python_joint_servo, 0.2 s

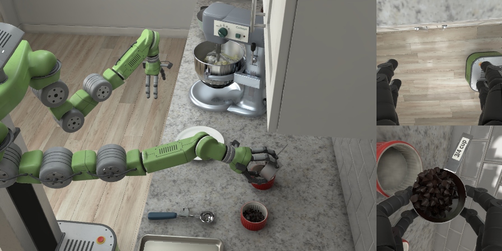R joints -15 74 1 27 -2 -46 20, 922 -4 107, 89 9 -46, 44 16 88, 72, tips 19 -44 146, 18 44 146, -18 35 146, -18 -37 146. L joints 47 14 91 15 108 162 146, 417 551 32, 3 1 -100, -9 -100 -2, 126, tips 18 74 147, 18 -74 147, -18 -74 147, -18 74 147. Torso joints 577. Camera 793 -962 1136, -11 74 -66, 99 12 -3
right.servo_j([-0.269, 1.294, 0.010, 0.472, -0.029, -0.810, 0.356])
right.gripper.move(0.072)
right.move_thumb(0.019, -0.044, 0.146)
right.move_index(0.018, 0.044, 0.146)
right.move_middle(-0.018, 0.035, 0.146)
right.move_ring(-0.018, -0.037, 0.146)
left.servo_j([0.818, 0.237, 1.586, 0.263, 1.887, 2.831, 2.544])
left.gripper.move(0.126)
left.move_thumb(0.018, 0.074, 0.147)
left.move_index(0.018, -0.074, 0.147)
left.move_middle(-0.018, -0.074, 0.147)
left.move_ring(-0.018, 0.074, 0.147)
torso.move(0.577)

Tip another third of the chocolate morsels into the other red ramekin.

right.servo_j([-0.269, 1.273, 0.012, 0.493, -0.036, -0.763, 0.269])
right.gripper.move(0.057)
right.move_thumb(0.019, -0.005, 0.135)
right.move_index(0.018, -0.010, 0.127)
right.move_middle(-0.018, -0.015, 0.123)
right.move_ring(-0.018, 0.015, 0.123)
left.servo_j([0.818, 0.236, 1.587, 0.263, 1.887, 2.832, 2.543])
